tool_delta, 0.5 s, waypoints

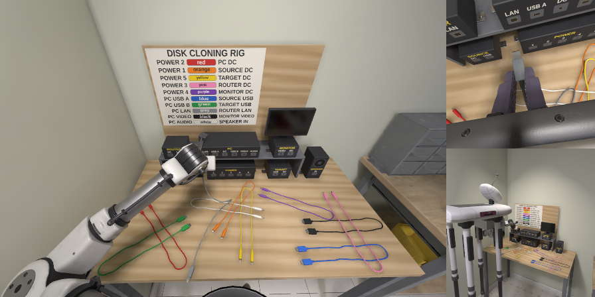R -82 452 469, -1 75 66, 100 -1 2, 14. Base. Camera 678, 0 61 79, 100 0 0

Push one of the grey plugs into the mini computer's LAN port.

R530498575500500500486 B500500500
